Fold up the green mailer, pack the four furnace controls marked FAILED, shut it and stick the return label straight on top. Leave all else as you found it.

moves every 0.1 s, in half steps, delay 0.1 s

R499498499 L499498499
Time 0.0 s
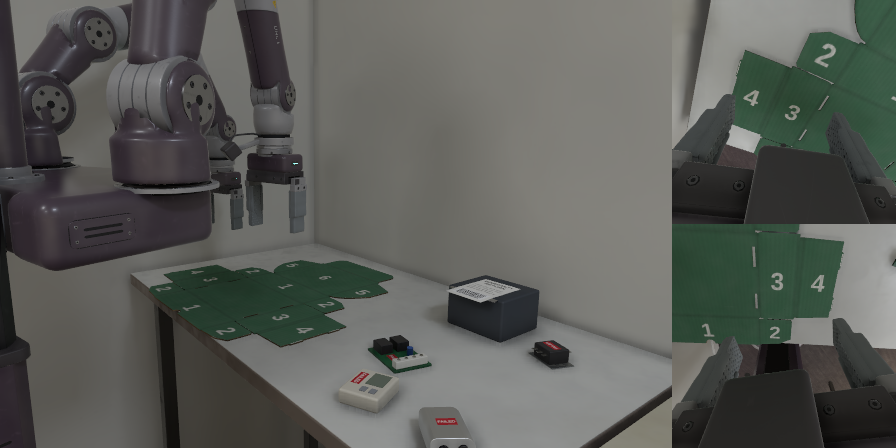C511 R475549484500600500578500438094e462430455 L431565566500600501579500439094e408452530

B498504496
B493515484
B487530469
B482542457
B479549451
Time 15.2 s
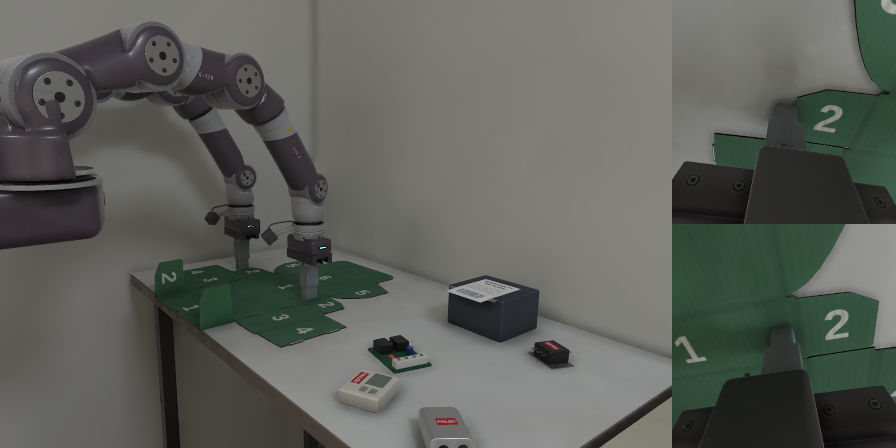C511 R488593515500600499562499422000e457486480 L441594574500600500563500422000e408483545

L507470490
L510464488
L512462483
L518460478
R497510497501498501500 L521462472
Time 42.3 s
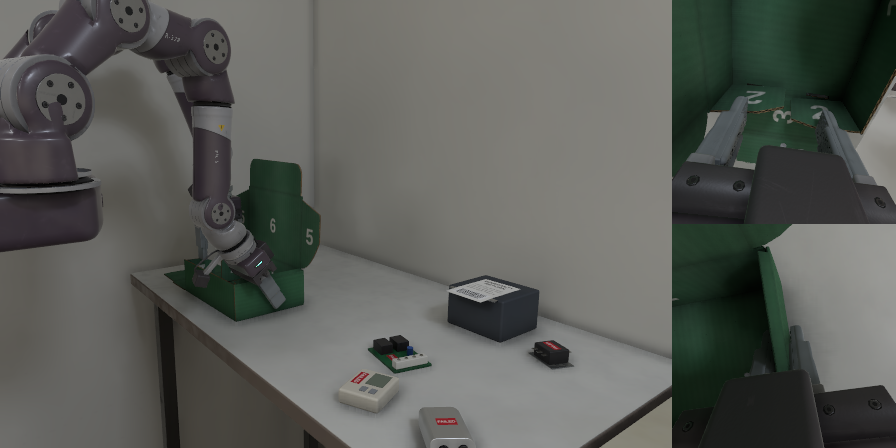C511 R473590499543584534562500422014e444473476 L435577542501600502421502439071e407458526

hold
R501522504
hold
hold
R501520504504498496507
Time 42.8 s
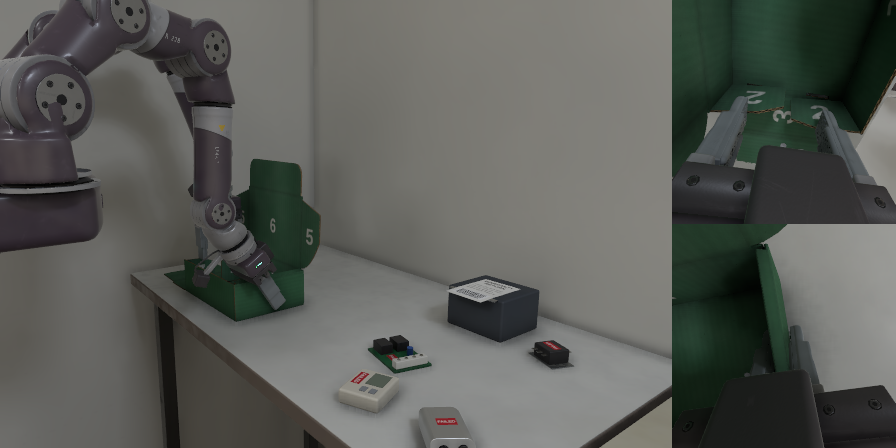C511 R473590499543584533562500421014e445473476 L435577542501600502421502439071e407458526

hold
hold
R501520504504498496507
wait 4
R501512504504498496490
R501504504
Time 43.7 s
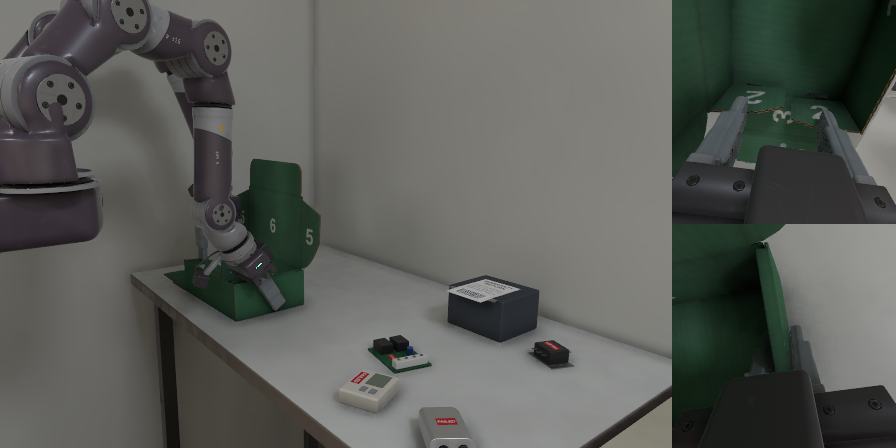C511 R473591499542584533562500421015e445473476 L435577542501600502421502439071e407458526

R501498504
R501494504
R500494506
hold
R500502506
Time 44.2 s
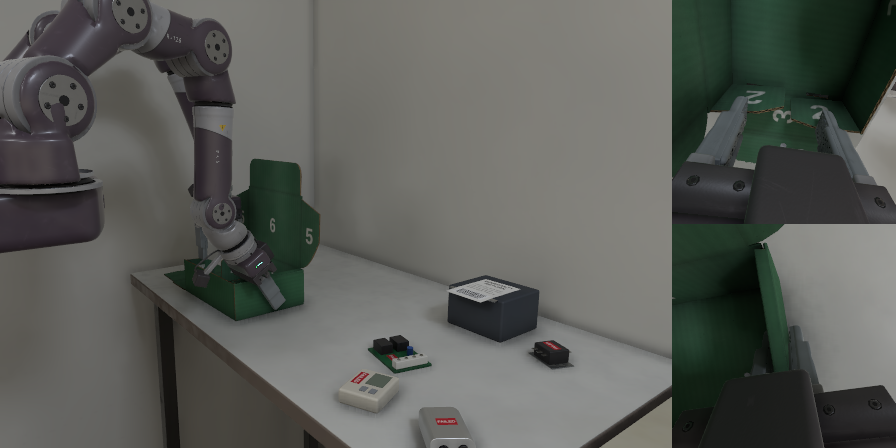C511 R473590499542584533562500421013e444473476 L435577542501600502421502439071e407458526

R500506506
R500508506
R500512506
R500516506
R500518506
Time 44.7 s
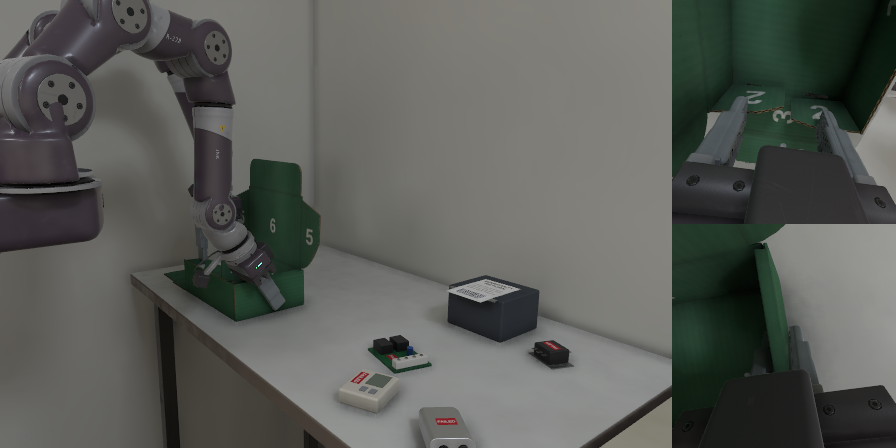C511 R473591499542584533562500421013e445473476 L435577542501600502421502439071e407458526

hold
hold
R500522506
R500524506
hold
hold
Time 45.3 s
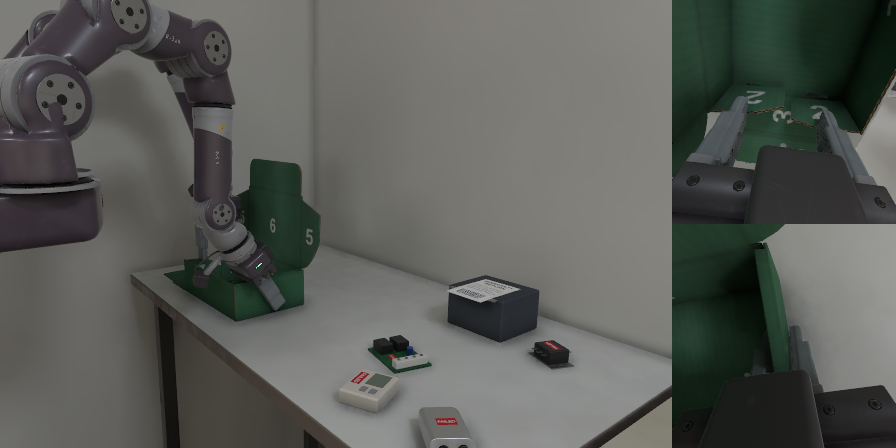C511 R473591499542584533562500421013e445474476 L435577542501600502421502439071e407458526

hold
hold
R500522506504498496507
hold
hold
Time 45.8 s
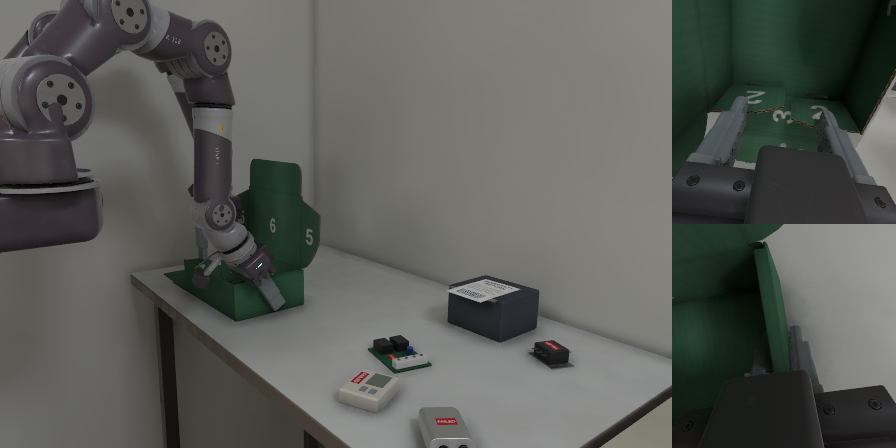C511 R473591499542584533562500421014e445474476 L435577542501600502421502439071e407458526

R501522504
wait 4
R501512504 L492476500496494504488
R501502504 L483428502496482504462
R501496504 L468410516497452500500
R503494500 L450426525500424500484
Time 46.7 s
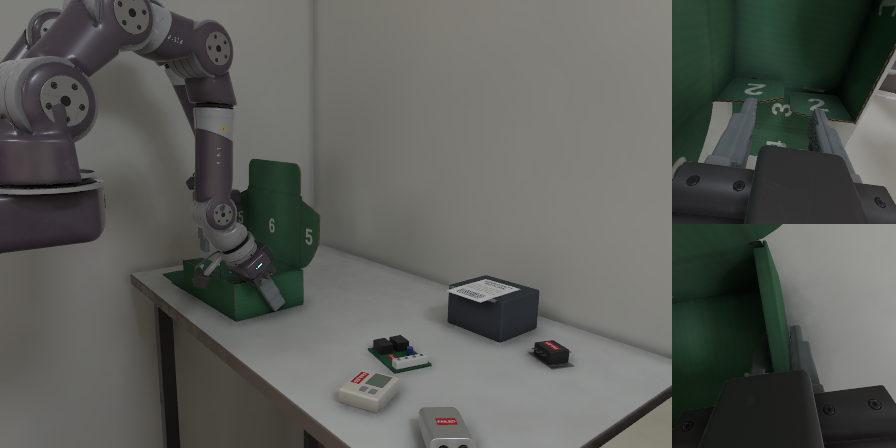C511 R473591499542585533563500422014e444473476 L434570542500600500424500435039e404453525

R515496483504500496507 L448458538500410500500
R526500467 L455486548499406501492
R522506474 L462504553500404503500
R512512489 L466512554500404503494
R503514497 L466512554501404501500
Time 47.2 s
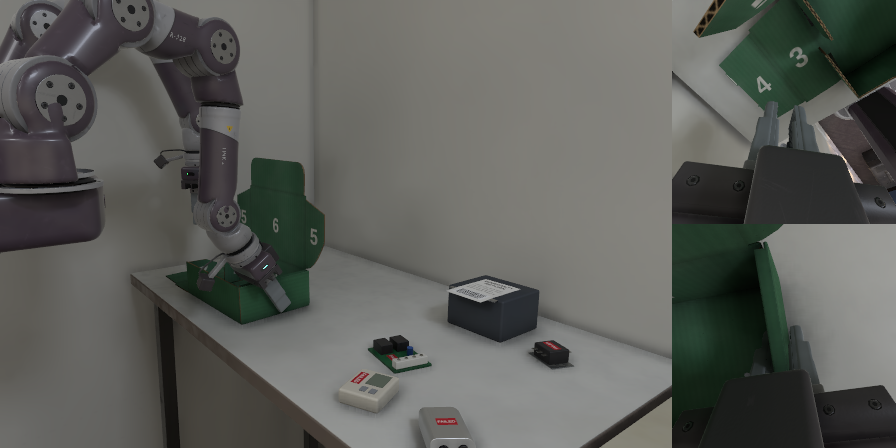C511 R476590495543584534563500422014e448473473 L422561553500600499494499400015e393445530

R500516497 L466512554503406500493
L469516554504408499500
R500516497 L472524552507416493500
L483540538522448479500
L495552524538480467500
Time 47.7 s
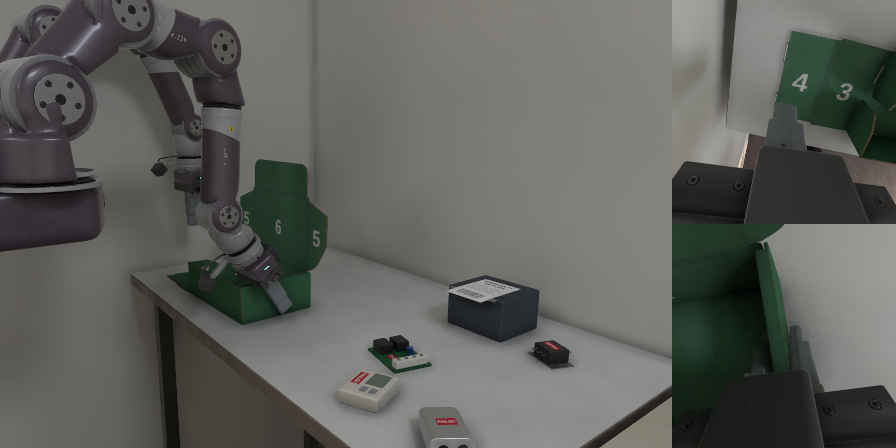C511 R477591495542584534562500422014e449473473 L413565568503600502572500430000e388449539

L502556514545496463500
L502554511545500463500
L503554509539510469500
L506552503529520475500
L509546497516530485500
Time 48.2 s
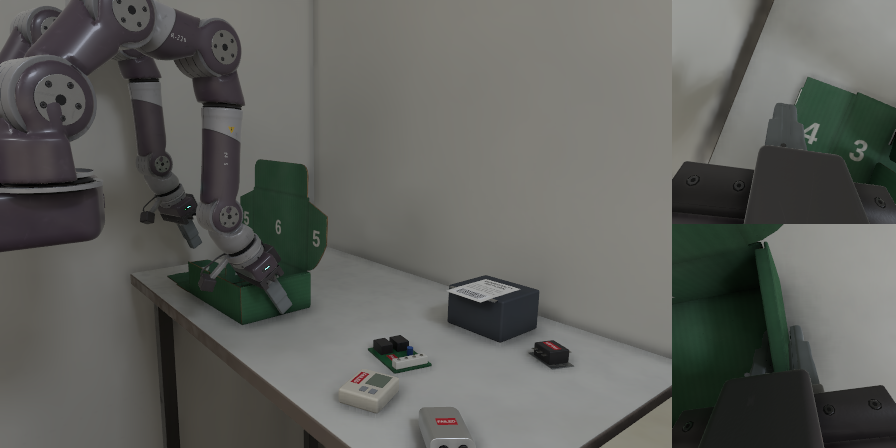C511 R476591495542584534562500422014e449473473 L413580574531588536577499436000e388461543

L507540493507532493500
L504524493503522497500
hold
hold
hold
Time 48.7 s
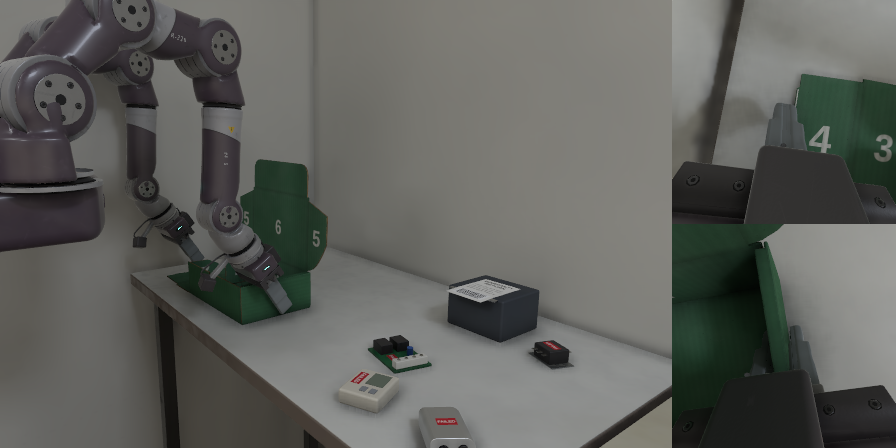C511 R476591495542584534562500422014e449473473 L414588573544583535563499422000e386472549

hold
hold
L499508501500500503500
L499516501
L501516499
L503512494
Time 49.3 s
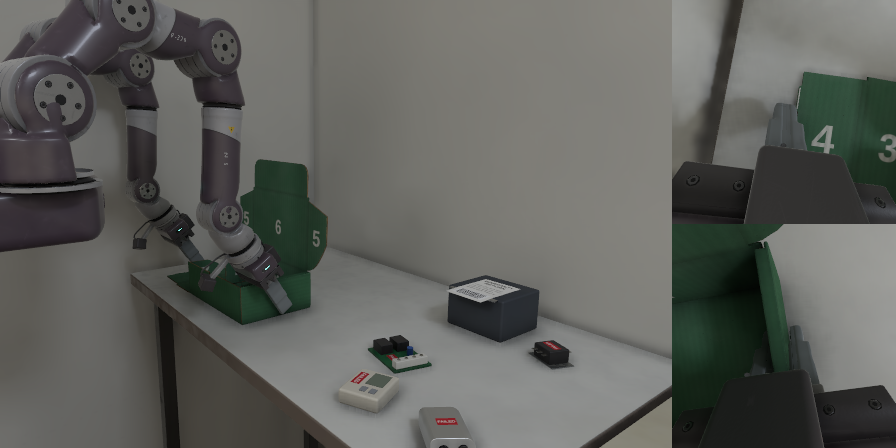C511 R476591495542584534562500422014e449473473 L414590574543583535563500422000e386473549

L504508493
L504506493
L507504490
L510504488
L509500489
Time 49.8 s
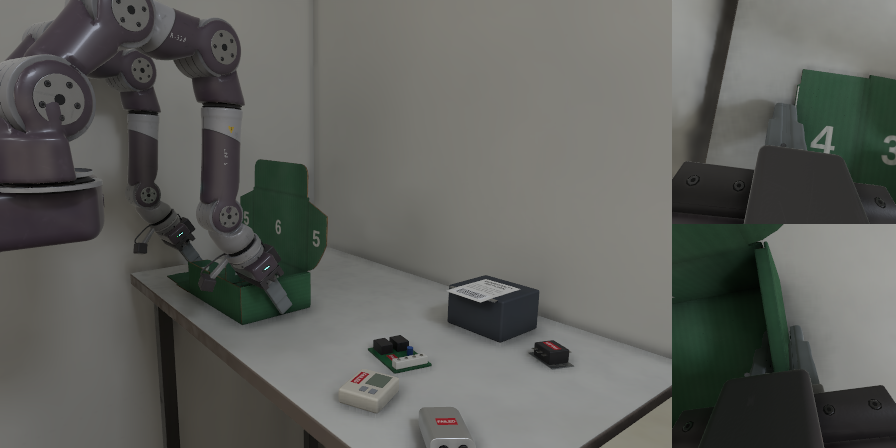C511 R476591495542584534562500422014e449473473 L414592573543583535563500422000e387475549

L507496493
L507484493
L507470490
L509464486
L512464483
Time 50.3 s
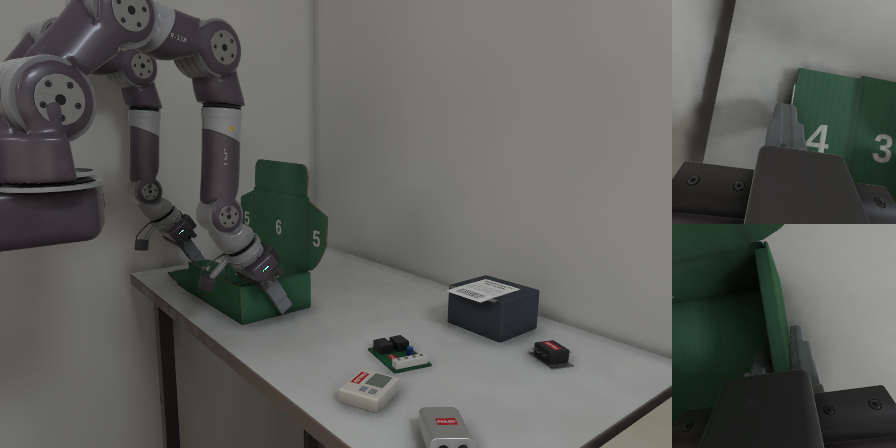C511 R476591495542584533562500422014e449473473 L415589572543583536563501422000e388472547

L516466479
L518466475
L522470471
L522476468
L522488471
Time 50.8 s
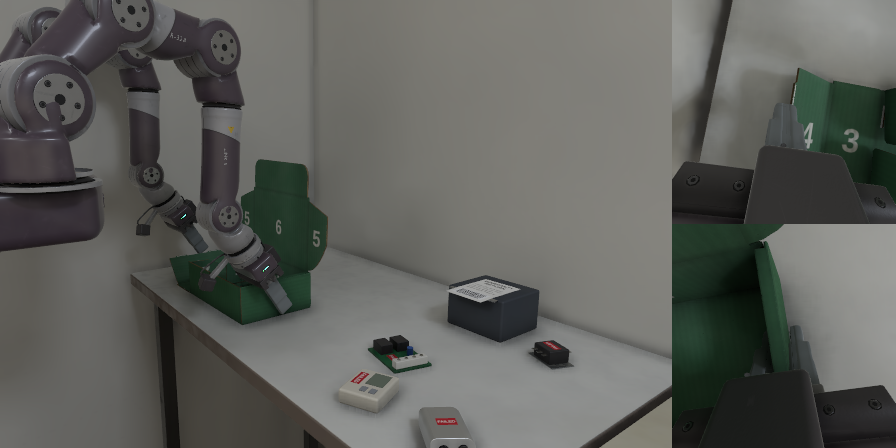C511 R476591495542584533562500422014e449473473 L419580568543583536563501423000e390463541

L518498475499502499540
L510500485499502499540
L504500493500500500540
L500506494499500501518
L503502497
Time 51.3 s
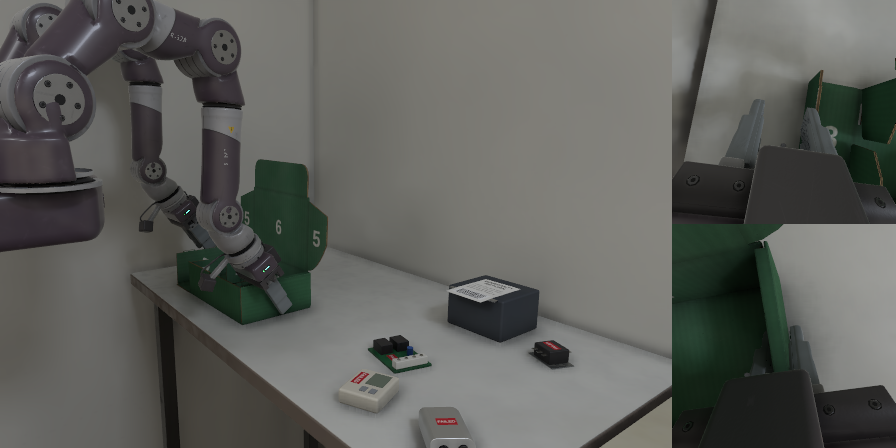C511 R476591495542584533562500422014e449473473 L422577563543583536563500422040e392461538

hold
L501504499499500499500
L501528499488500490500
L501546499477500481500
L506522489470500476500
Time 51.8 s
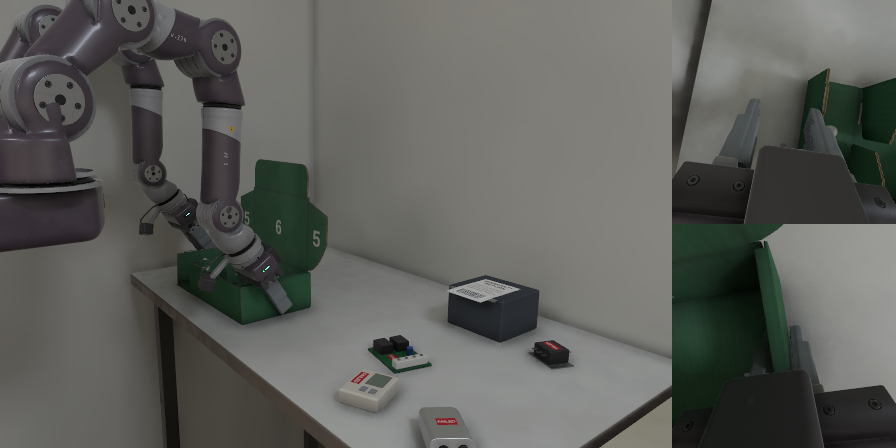C511 R477591495542584533562500422014e449473473 L422580563546583532563495422046e392464540

L515494478470500476500
L526470475472500477500
L531468468474500478500
L532474461475500479500
L534480457477500481500
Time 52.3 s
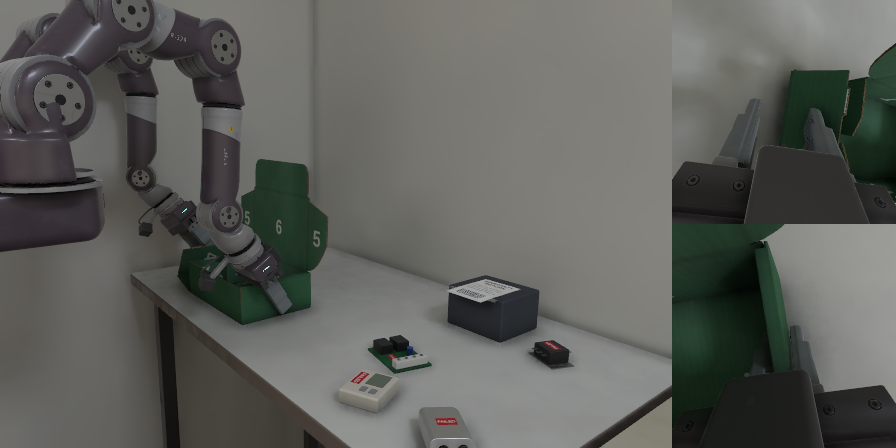C511 R476591495542584533562500422014e449473473 L426579558563577511558462428046e387466548

L537486454482500484500
L538492453488502490500
L538498453495502494500
L537502454
L534504454503500503500
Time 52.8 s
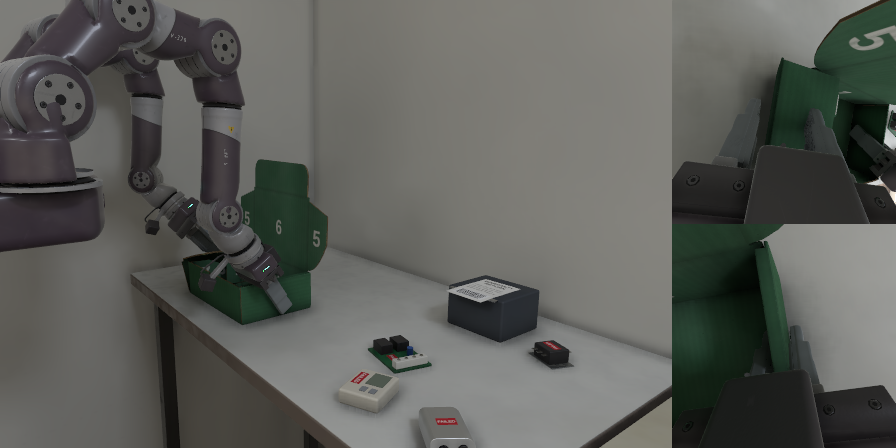C511 R476591495542584533562500422014e449473473 L436576547572570500553446435047e392467544

L531504460507500507497
L519506474517500515500
L507510490525502521497
L500516500530502524500
L497520503532500525494
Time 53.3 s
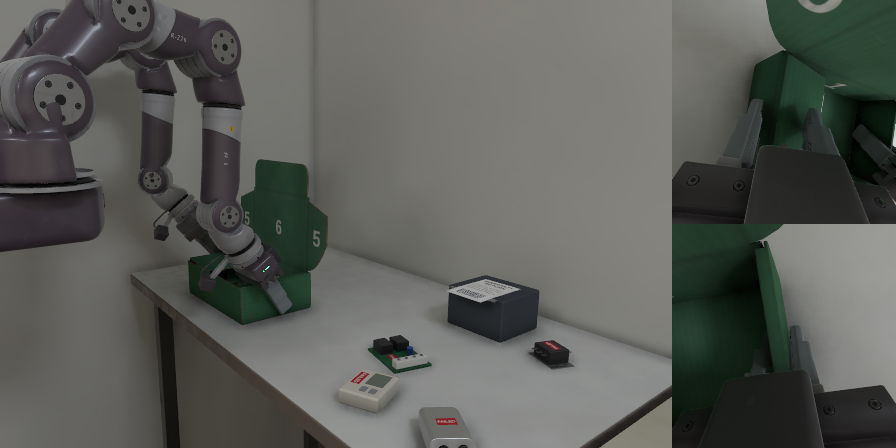C511 R477591495542584533562500422014e449473473 L442577539565576508557459429042e401465532

L496526504530500526500
L496530504529500525493
L496532507528500523500
L493532507523500519494
L493526507514498512500
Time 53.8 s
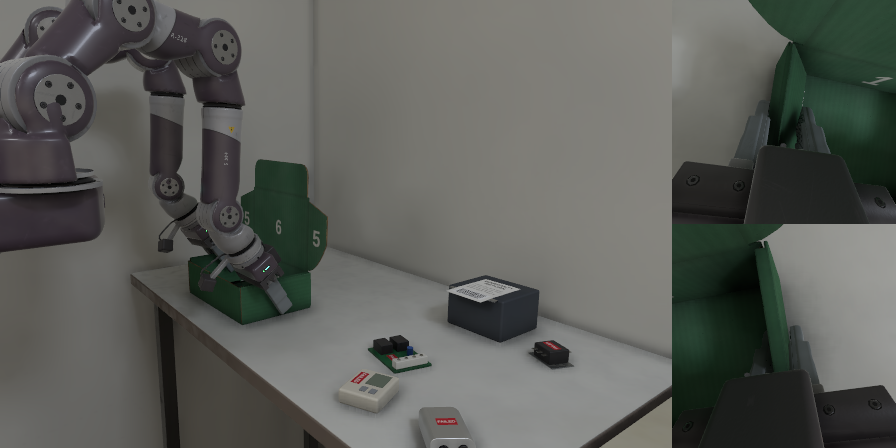C511 R477591495542584533562500422014e449473473 L441584540548583530562492422030e409467520

L493524507
L494514505
hold
hold
L497502503501500501475
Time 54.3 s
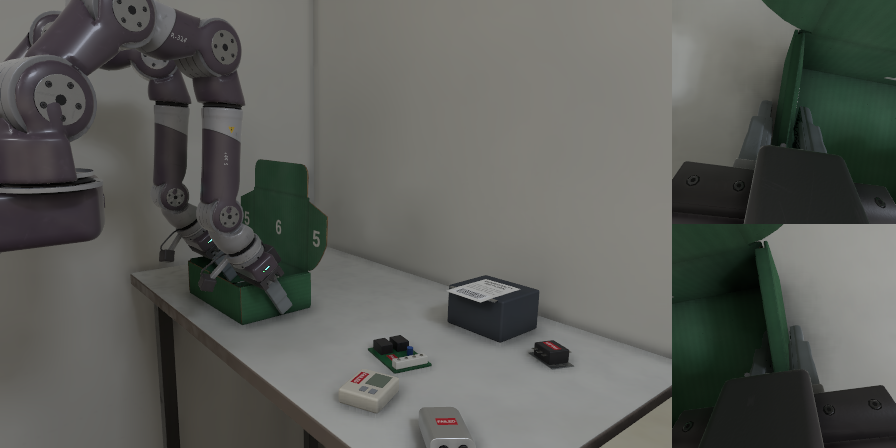C511 R477591495542584533562500422014e449473473 L441588540544583535563500422025e412471519

hold
hold
hold
hold
hold
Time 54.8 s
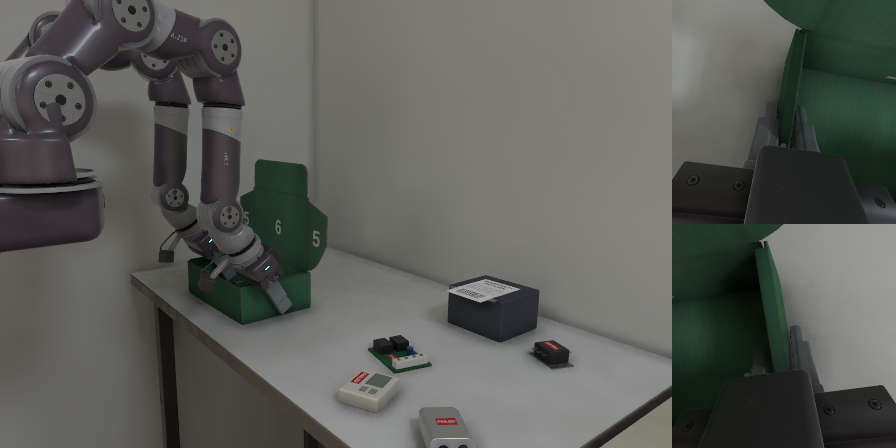C511 R476591495542584534562500422014e449473473 L440588541543583535563500422015e412472519

L500504500
L501508499
L501512499
L501516499
L501520499
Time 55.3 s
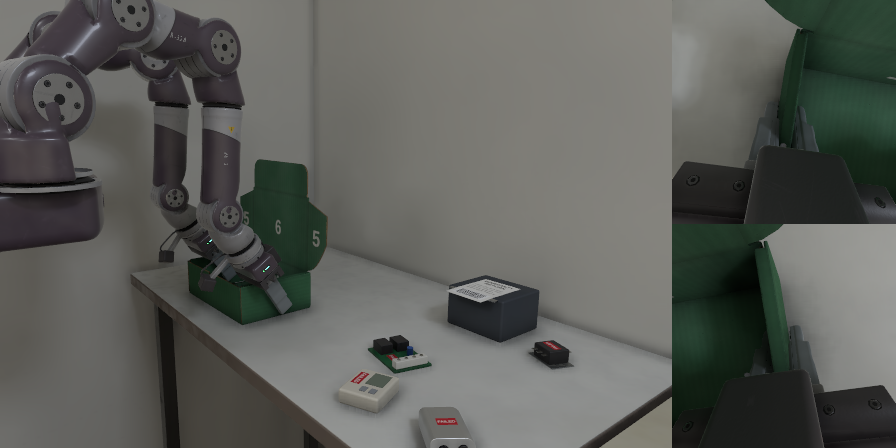C511 R476591495542584533562500422014e449473473 L440588541543583535563500422014e412472519

L501526499
L501528499
L501530499
hold
hold
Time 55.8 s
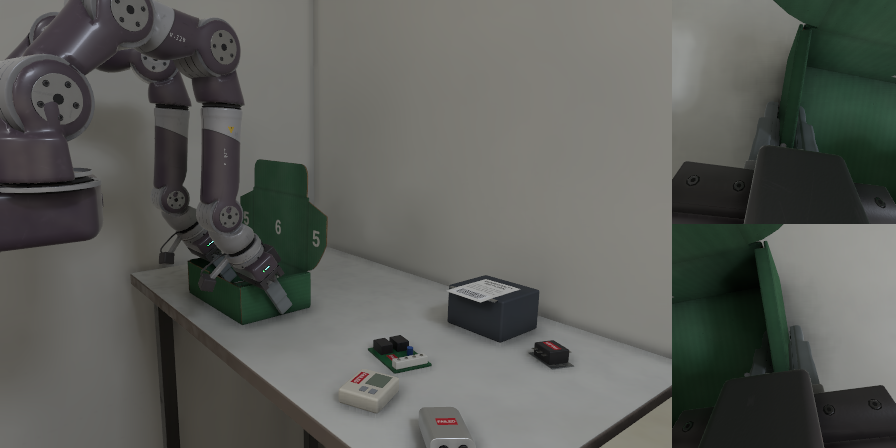C511 R476591495542584534562500422014e449474473 L440590541542584535564500423013e412473519

L504526499
hold
hold
hold
L504524499
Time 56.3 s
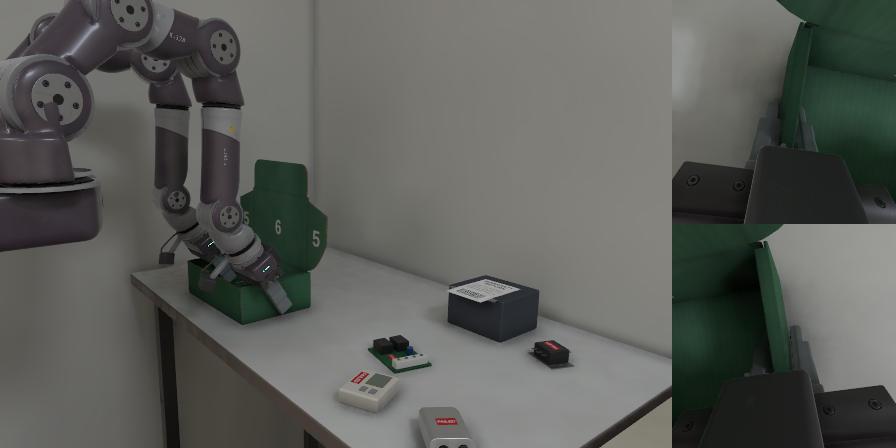C511 R476591495542584533562500422014e449474473 L440590541542584535564500423013e412473519

hold
hold
hold
hold
hold
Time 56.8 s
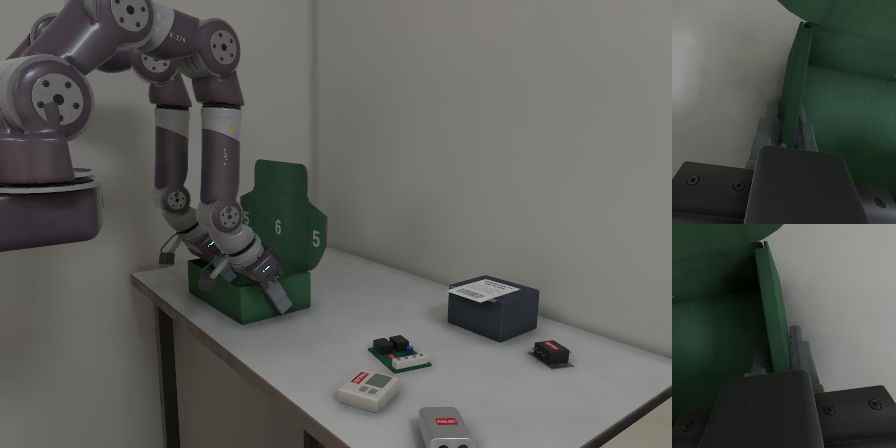C511 R476591495542584533562500422014e449474473 L440590541541584535564500423013e412473519

hold
hold
hold
hold
hold
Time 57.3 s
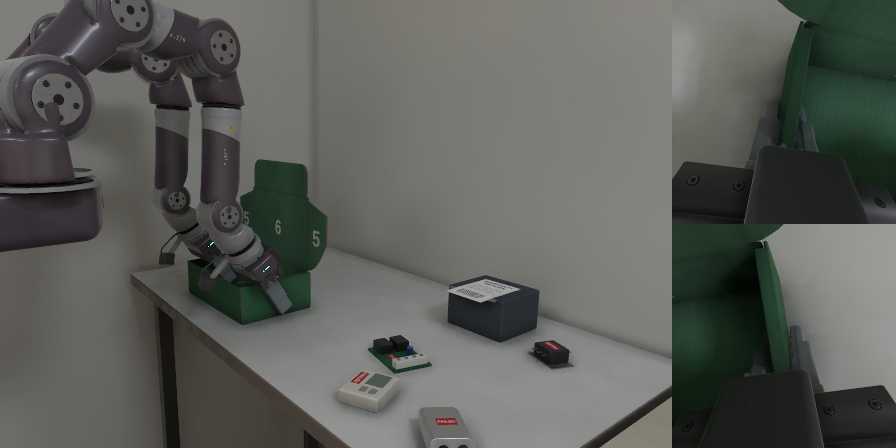C511 R476591495542584534562500422014e449474473 L440590541541584535564500423013e412473519

hold
hold
hold
hold
hold
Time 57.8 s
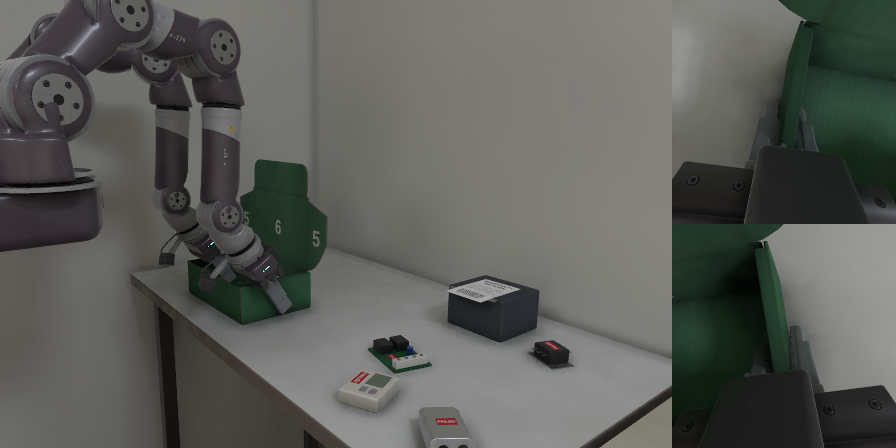C511 R476591495542584534562500422014e449474473 L440591541541584535564501423013e412473519

hold
hold
L504520499502502496504
hold
hold
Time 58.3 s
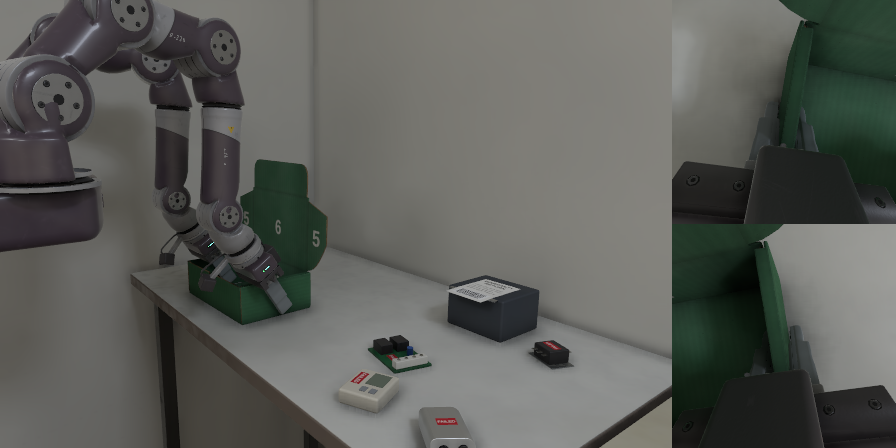C511 R476591495542584534562500422014e449474473 L440591540541584534564500423013e412473519

hold
hold
R501514499504500496516 L504520499504502496516
hold
hold
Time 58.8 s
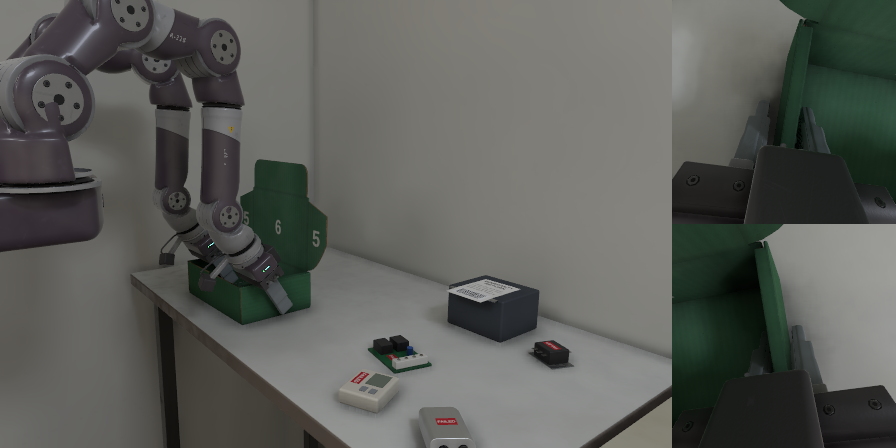C511 R476591495542584534562500422030e449474473 L440591540541585534563500422030e412473519

hold
R501492499 L503496503
R504454502 L504454504506500495500
R505416506 L504412504
R499394501 L499392501
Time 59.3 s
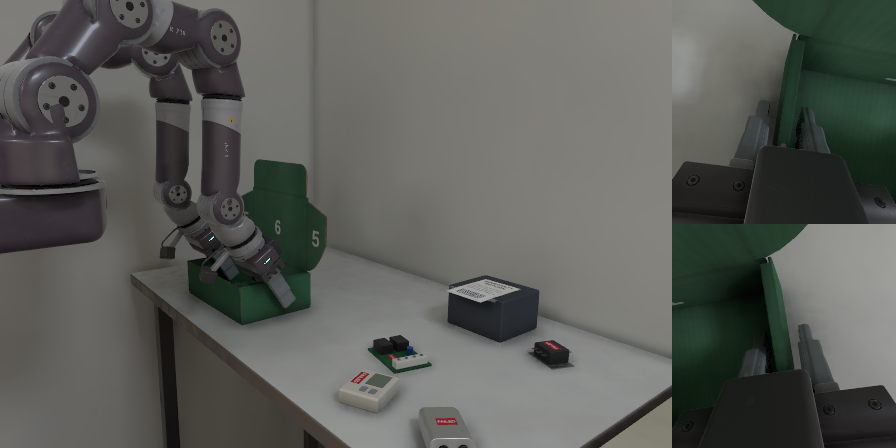C511 R477585495542584534562500422030e448470471 L441585541542584534562500422030e411470519

R489402494502490496504 L492402494503512497504
R481426488501474499500 L485426484500534497500
R482454490491472508500 L485452481493538510500
R486476491475484523500e496474481 L489474488484522529500e481452509
R492486491468496530504e499466490 L490484495479506542505e498476504
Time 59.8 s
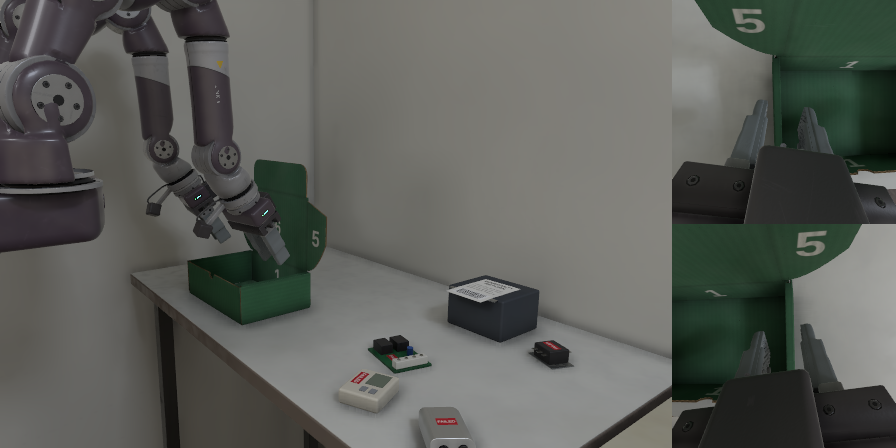C511 R474565493534586537573499432034e443449461 L438565538544587523546500411034e399449517

R495486494469500529500 L493488496479500539500
R492490494474500525500 L493488493482500533500
R495490491472500523503 L485482495483500532500
R500488483467500529500 L475468499482498536500
R519490468468500527506 L460448504483494535500
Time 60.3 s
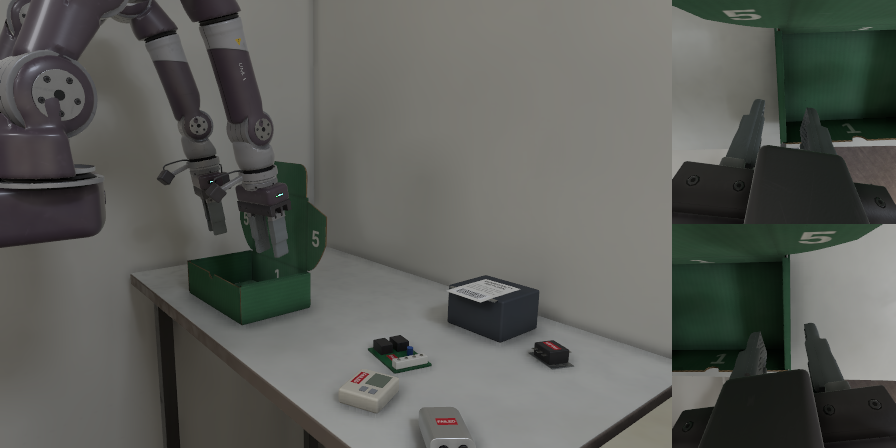C511 R472562491510599511574500433041e444444461 L435561536512599506545500411039e399443518

R554500449483500516500 L442426514491490520500
R580508430496500504505 L424410522497488506500
R589512422 L419404524499486501500
R590512421500500497506 L417404526501486501500
R593514424 L419406527501488501500
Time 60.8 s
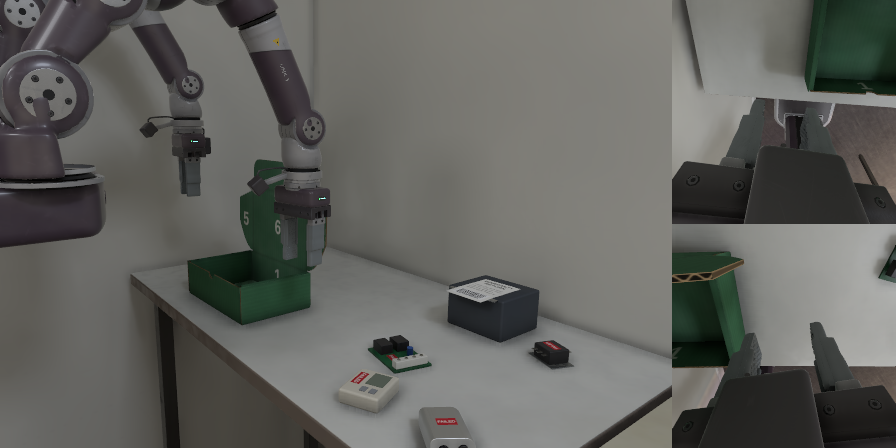C511 R490563475499600501574501433058e456447455 L418539541500600499553499415039e384430517

R593514424499500499506 L419406527500488503500
R594514422 L419406527500486503500
R580510433 L431420523501488501500
R542504463 L461456512
R512502489
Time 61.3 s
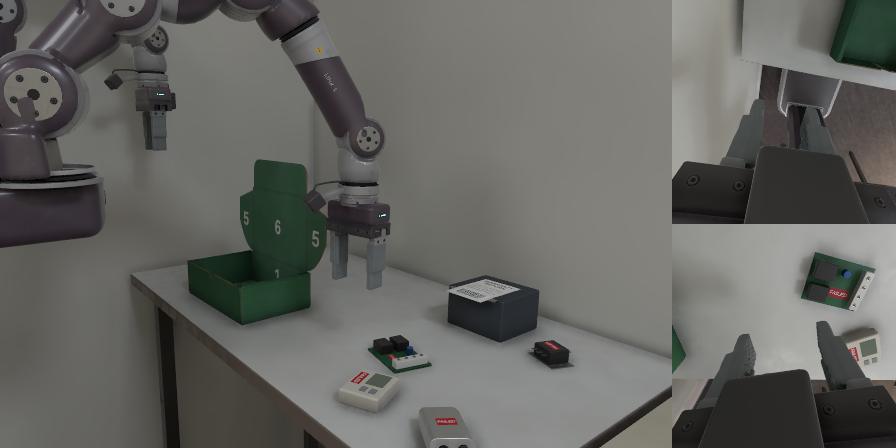C511 R512567456498600501574502433064e470455443 L399516548501600500562500421039e362418507

hold
L497500503
R499498499
hold
R496496496 L496498498
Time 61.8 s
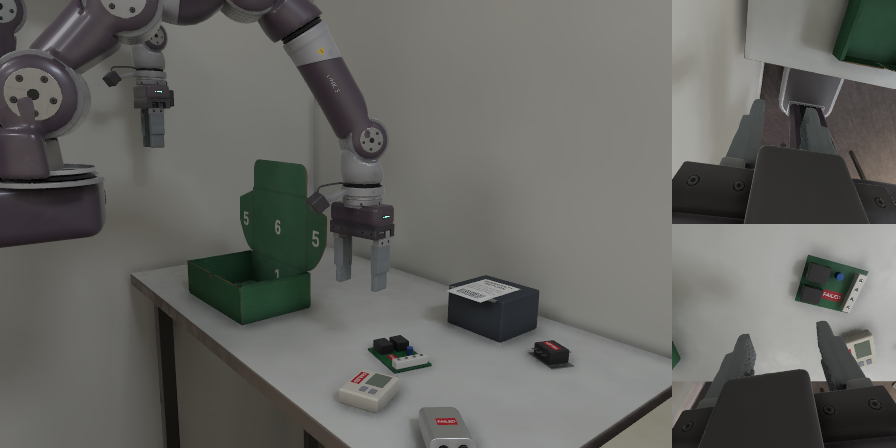C511 R512567456500600500574500433064e471456442 L398516548500600500562500422039e361418507

R496496496 L494498500
hold
hold
hold
B501499501
B504493503
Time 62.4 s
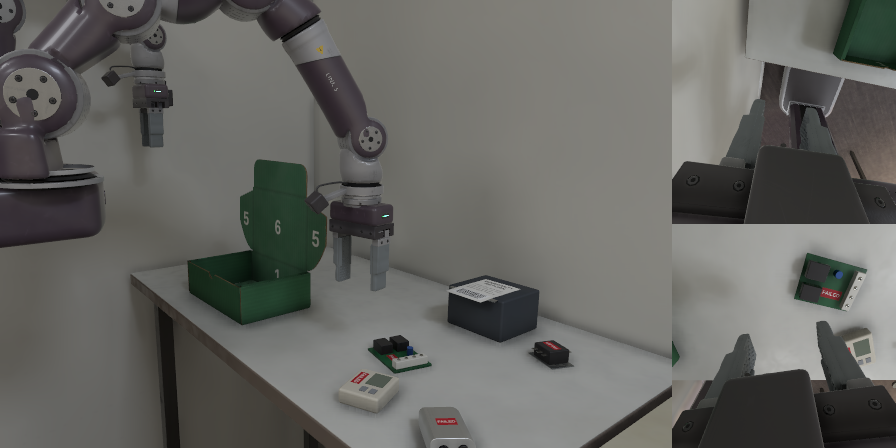C511 R512567455500600500574500433064e470455442 L398516548500600500562500422039e361418506

B510482506
B516471510
R507504493 B522461515
B526453518
L503500497 B529448519
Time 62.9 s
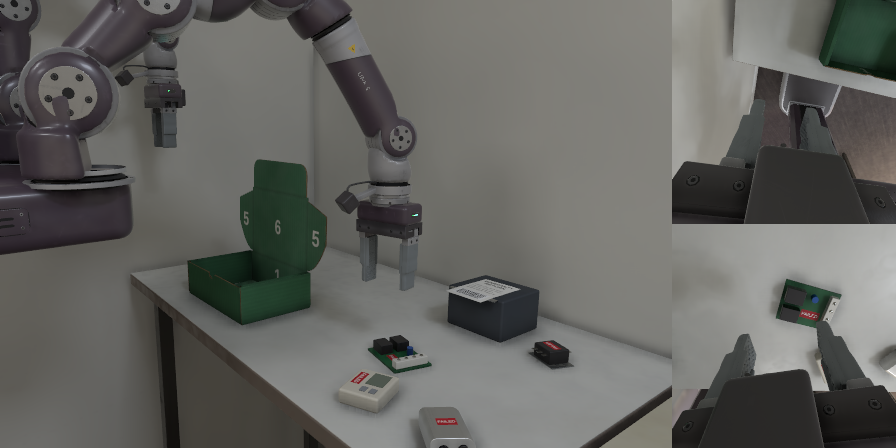C511 R526566455500600500577500436064e483455440 L408516543500600500565500424039e371418501

B531445520
B532445521
B531447520
B528451518
B524457516
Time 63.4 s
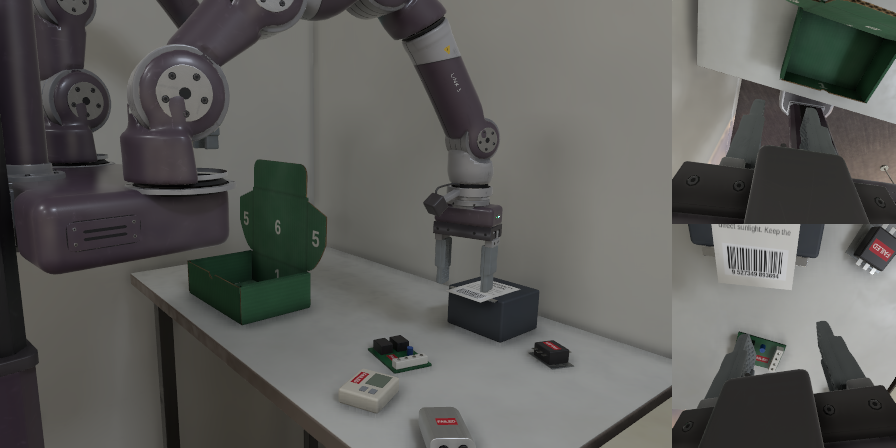C511 R557567455499600500581500442064e514455437 L433516534500600500570501429039e398418490

B519466513
B513476509
B507487505
hold
hold
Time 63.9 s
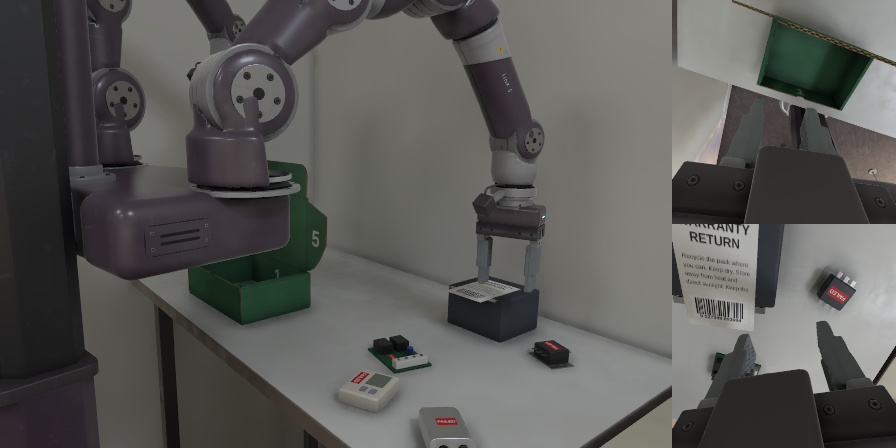C511 R571567456499600500583501445064e531455437 L445516531499600500573501432039e413418484

hold
hold
hold
hold
hold
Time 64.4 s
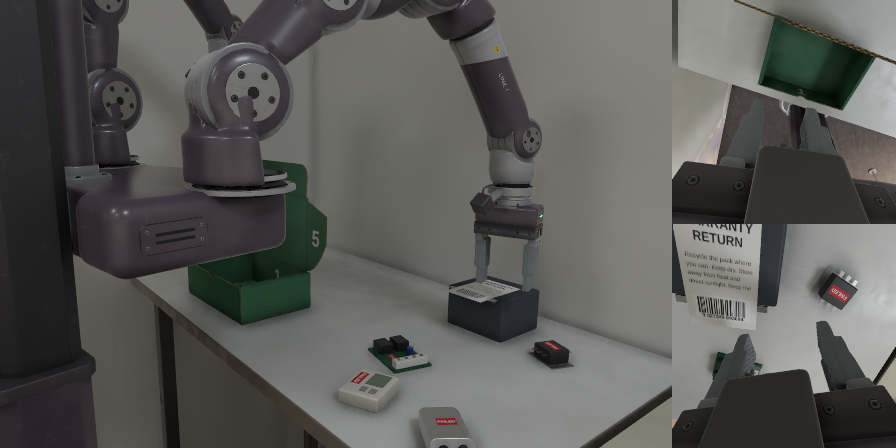C511 R571567456500600500583500444064e532455437 L444516531500600500573500432039e414418484

hold
R519500488500526500500
R542506474500552500500
R553508469500562500500
R552510468500564497500
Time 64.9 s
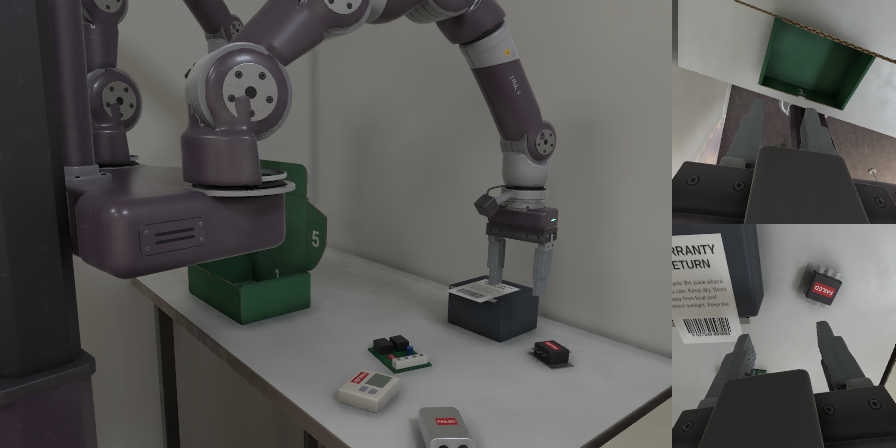C511 R577568452499600500567500426064e534457435 L444516531500600500573500432039e414418484

R550520469500562497500
R545532472499558499500
R529552481500538500500
R513566490501518499500
R503546497
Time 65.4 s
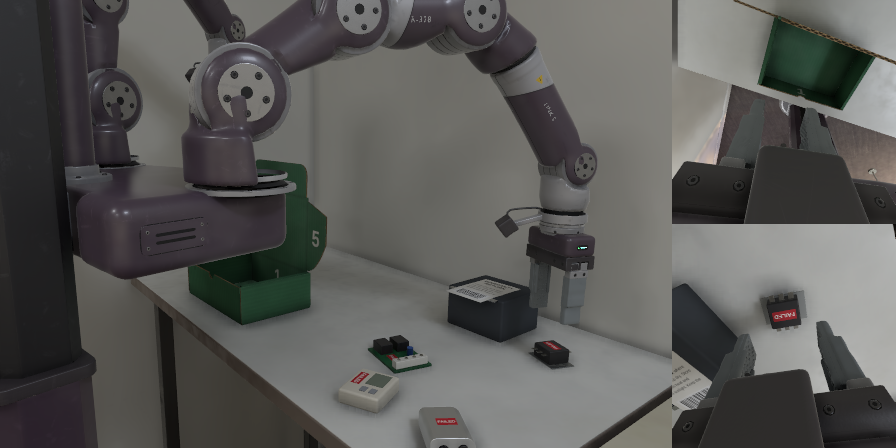C511 R588577445499600500526500403064e542468431 L444516531500600500573500432039e413418484

hold
hold
hold
hold
hold
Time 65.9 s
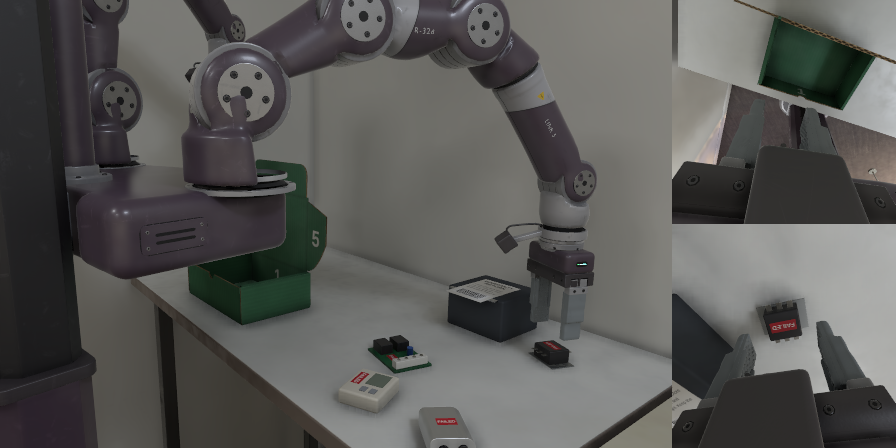C511 R588581445500600500525500403064e543473431 L444516531500600500573500432039e413418484

R499498501
R500498503
hold
R497498500
hold
hold
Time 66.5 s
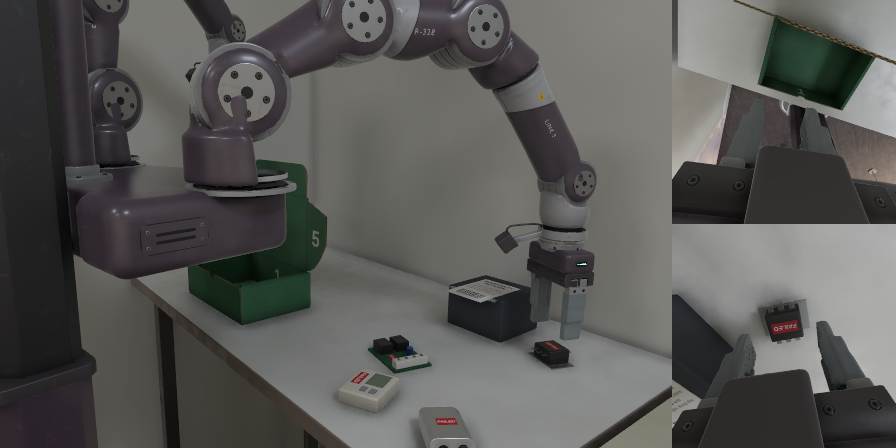C511 R588581446500600500525500403064e543473431 L444516531500600500573500432039e414418484

R497518500500498500500
R496538498499496499500
R496544498499496499500
R497538500500498500500
R497526500
